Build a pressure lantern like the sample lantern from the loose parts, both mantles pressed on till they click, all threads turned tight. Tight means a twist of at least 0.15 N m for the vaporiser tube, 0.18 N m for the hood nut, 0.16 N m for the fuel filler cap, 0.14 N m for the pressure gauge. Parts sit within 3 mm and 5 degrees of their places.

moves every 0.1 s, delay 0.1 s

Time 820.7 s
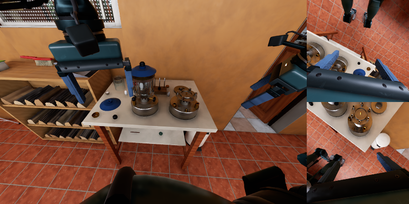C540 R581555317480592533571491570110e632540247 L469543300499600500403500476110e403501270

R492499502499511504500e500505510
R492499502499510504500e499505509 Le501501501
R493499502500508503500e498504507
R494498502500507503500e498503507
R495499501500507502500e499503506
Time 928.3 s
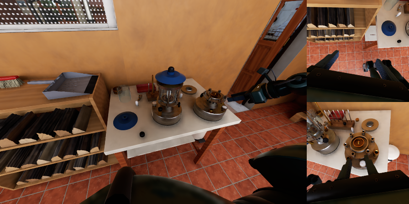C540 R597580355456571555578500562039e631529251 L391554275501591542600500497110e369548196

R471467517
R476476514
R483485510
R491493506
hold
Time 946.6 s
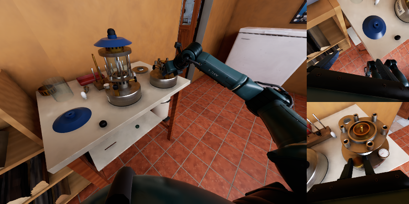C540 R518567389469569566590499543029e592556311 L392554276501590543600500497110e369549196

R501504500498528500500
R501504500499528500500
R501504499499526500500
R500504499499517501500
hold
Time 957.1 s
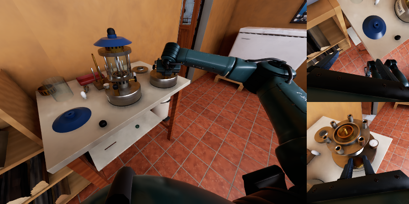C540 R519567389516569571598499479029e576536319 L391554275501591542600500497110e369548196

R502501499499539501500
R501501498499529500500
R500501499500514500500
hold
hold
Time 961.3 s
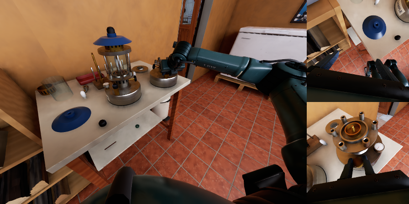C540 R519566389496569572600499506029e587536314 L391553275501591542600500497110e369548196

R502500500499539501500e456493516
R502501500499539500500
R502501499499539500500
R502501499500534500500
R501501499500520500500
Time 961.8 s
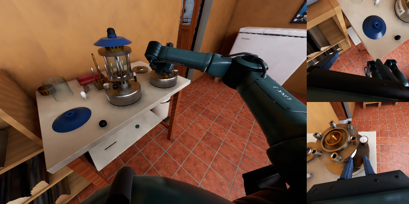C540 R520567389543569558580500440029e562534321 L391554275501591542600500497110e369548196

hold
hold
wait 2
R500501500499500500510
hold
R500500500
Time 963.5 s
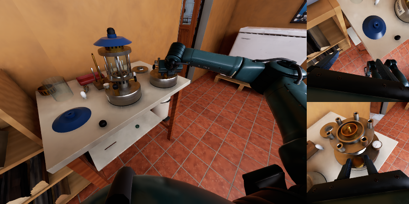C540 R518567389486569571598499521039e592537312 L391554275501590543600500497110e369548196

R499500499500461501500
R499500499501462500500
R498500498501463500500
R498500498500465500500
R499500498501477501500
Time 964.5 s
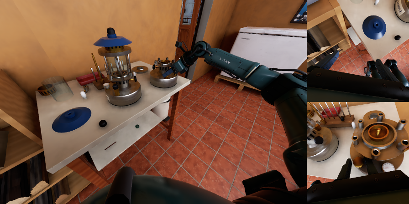C540 R517567388437569536550499587039e597543309 L391554275501591542600500497110e369548196

hold
hold
R499500499500502500500
R500500500499515499500
R501500501499528499500
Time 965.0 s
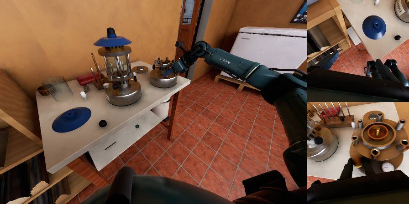C540 R517567388439569539553499585029e598542309 L391554275501591542600500497110e369548196

R501500502499535500500
R501500501499536500500
R501500501499537500500
R502500501499538500500
R502500501500539501500e469490516
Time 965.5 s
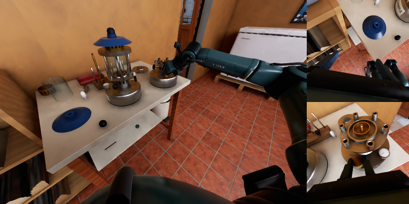C540 R518567389476570567594499535029e593537312 L391554275501591542600500497110e369548196

R502501501500539501500
R502501500499539500500
R502501500499540500500
R502501499500540500500
R502501499500538500500
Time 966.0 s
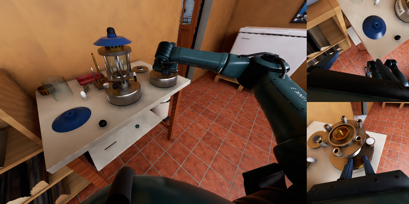C540 R520567389527569567593499463029e570533320 L391554275501591542600500497110e369548196

R501501499500528500500
R500501499
hold
hold
R500501499499500500510
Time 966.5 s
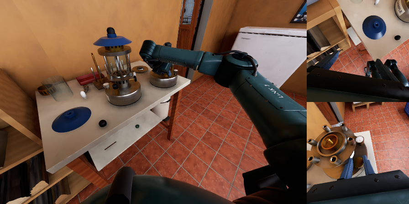C540 R520566389547569555577500436029e560533321 L391554275501591542600500497110e369548196

hold
R500500500
hold
hold
R500500501501488500500
R499500502501472501500
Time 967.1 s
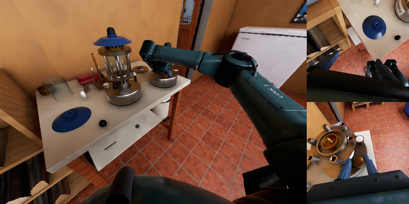C540 R520567389546569556578499438039e563533321 L391554275501591542600500497110e369548196

R499499502500462501500
R497499501500460500500e550500487
R496500501501459500500
R497500500501459500500
R498501499500459501500
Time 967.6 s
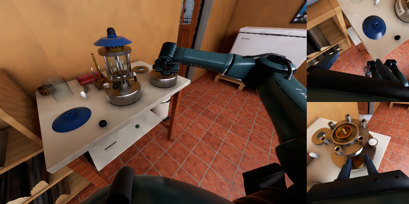C540 R519567389499569572600499503039e588535314 L391554275501590543600500497110e369548196

R497500499500459501500
R497499499501461500500
R498499499501463500500
R499500499500464501500
R499501499500465500500
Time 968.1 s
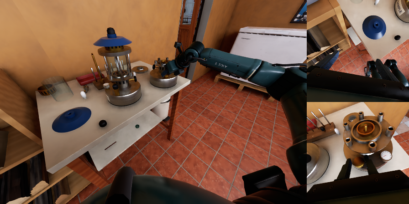C540 R517567388452570553574499568039e598540308 L391554275501590543600500497110e369548196

R499501498501467500500
R498500497501479500500
hold
R499500499500499500500
R500500500
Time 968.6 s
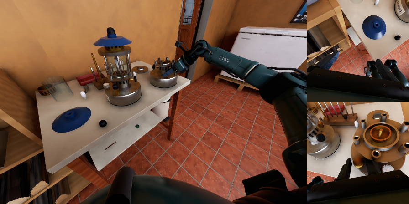C540 R517567387435569532544499590039e596543310 L391554275501591543600500497110e369548196

hold
R500500500500500500479
hold
hold
hold
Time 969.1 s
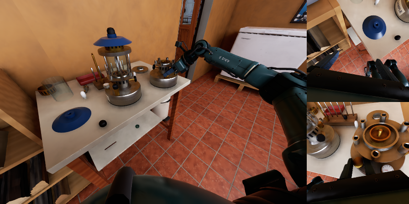C540 R517567388435569532544499590029e596543310 L391554275501591542600500497110e369548196

R500500499500503500500
R500500501500516500500
R501500501499529500500
R501500502499534500500
R501500501499535500500
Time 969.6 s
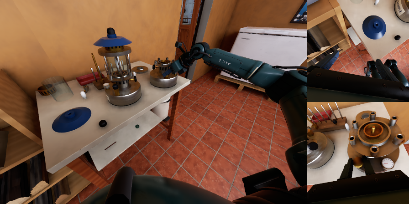C540 R517567388451569552572499569029e599539308 L391554275501591543600500497110e369548196

R501500501499536500500
R502500501499538500500
R502501501499540500500
R502501501499541501500
R502501501499541501500
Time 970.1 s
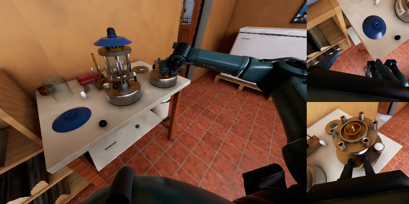C540 R519567389497569572600499505029e587535315 L391554275501591542600500497110e369548196

R502501500499541500500
R502501500499540500500
R503502499499540500500
R502501498500532500500
R501501499500516500500
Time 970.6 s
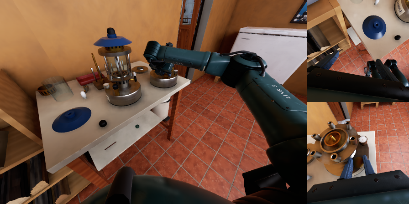C540 R520567389545569557579499438029e562533321 L391554275501591542600500497110e369548196

hold
hold
hold
R500501499499500500510
hold
R500501500
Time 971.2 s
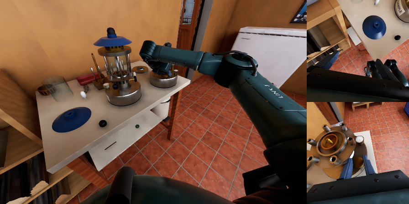C540 R520567389547569555577499436039e560533321 L391554275501591542600500497110e369548196

hold
R499500501501491500500
R498500502501474501500
R498499502500462501500
R498499501500458500500
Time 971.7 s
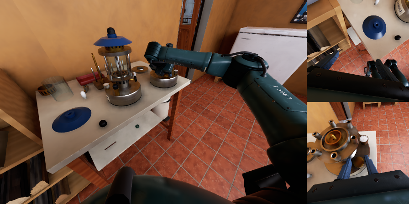C540 R520567389526570567593499464039e573534319 L391554275501590543600500497110e369548196

R496499500501458500500e551502483
R496500500501457501500
R497499500501457501500
R498501499500457500500
R498500498500459500500
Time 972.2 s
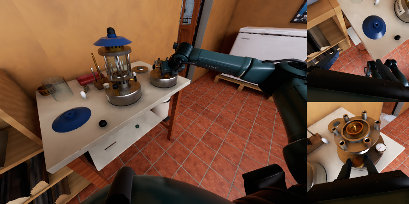C540 R518568389471570566591499541039e595537310 L391554275501590543600500497110e369548196

R498500499500462501500
R498499499501463501500
R499500498501463500500
R499500497501464500500
R498500498501476501500
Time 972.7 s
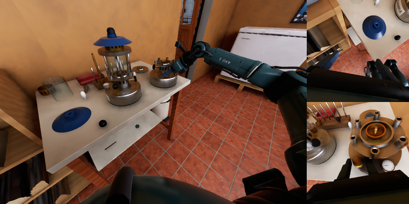C540 R517568388436570533545500589039e596542310 L391554275501590543600500497110e369548196

hold
R499500499500498500500
R500500499
hold
R500500500500500499479
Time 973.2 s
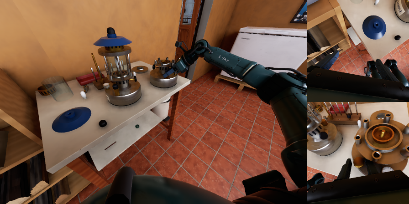C540 R517568387433569527537500593039e595543311 L391554275501591542600500497110e369548196

hold
R500500500
hold
R500500499500502500500
R500500500500514500500
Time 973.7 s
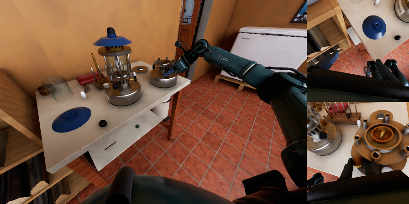C540 R517568388434570528538499592029e595543311 L391554275501591542600500497110e369548196

R500500501499528500500
R501500502499534500500
R501500501499535500500
R501501501499536500500e495494503
R501500501499538500500
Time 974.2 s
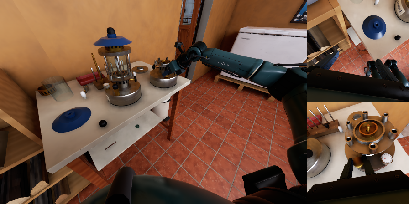C540 R518568389461570560583499555029e597538309 L391554275501591542600500497110e369548196

R502500501499541501500
R502500501500542501500
R502501501500542501500
R502501500499543501500e452489518
R503501500499543501500
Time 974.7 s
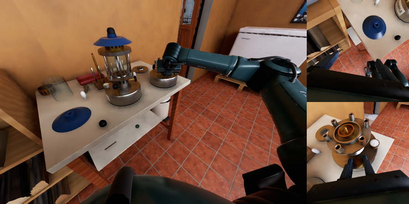C540 R519567389514570570598499481029e579534318 L391554275501591543600500497110e369548196

R503501499500542500500
R502501499500537500500
R501501499500522500500
hold
hold
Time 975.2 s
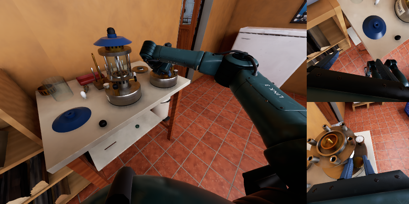C540 R520567389547569555577499436029e560533321 L391554275501591542600500497110e369548196

hold
R500501500500500500510
hold
hold
hold
R500500500500495500500
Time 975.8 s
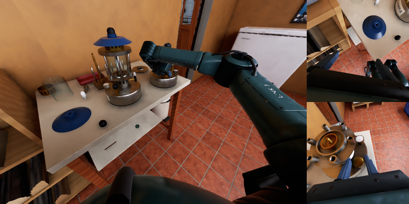C540 R520567389547569555577499436039e560533321 L391554275501591542600500497110e369548196

R499500502500479500500
R498499502500465501500
R498499501501459501500
R496499501501457500500
R496500500500457500500e547504482
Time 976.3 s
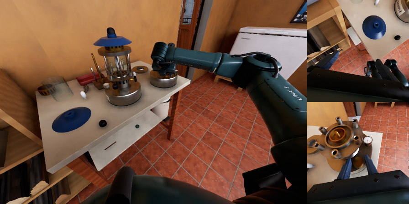C540 R519567389514569571598499482039e582535317 L391554275501590543600500497110e369548196

R497499499500458500500e542505481
R497499499500458501500
R497500499500458501500
R498501499501460501500
R498500499501462501500
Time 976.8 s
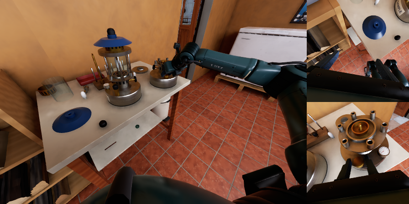C540 R517568388461570559583499556039e598539308 L391554275501590543600500497110e369548196

R499500498501463500500
R499500498501463500500
R499500497501472501500
R498500498500486501500
hold
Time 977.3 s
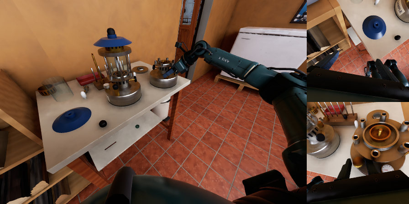C540 R517568387433569528538500592039e595543310 L391554275501591542600500497110e369548196

hold
R500500500500500499479
hold
hold
hold
